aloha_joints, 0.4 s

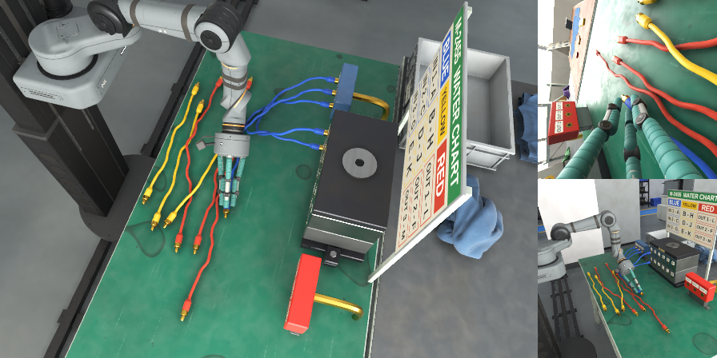R joints -38 45 73 106 91 -64 -133, 543 -185 34, 13 -81 -58, -90 15 -41, 21. Torso joints 830. Base. Camera 717 -647 1081, -6 48 -88, 97 23 6
[-0.660, 0.792, 1.276, 1.856, 1.588, -1.116, -2.316, 0.16, 0.830, 0.000, 0.000, 0.000]

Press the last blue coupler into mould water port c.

[-0.703, 0.836, 1.099, 2.073, 1.368, -1.140, -2.272, 0.08, 0.830, 0.000, 0.000, 0.000]
